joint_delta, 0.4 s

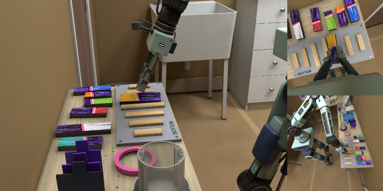R joints -24 64 -62 124 -72 -53 -100, 479 -195 68, 37 -6 -93, -12 -99 2, 9. Torso joints 430. Base. Camera 631 745 457, -15 -90 -41, -98 18 -4

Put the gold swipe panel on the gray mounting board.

R455547453353188483869540 T499 B500500500
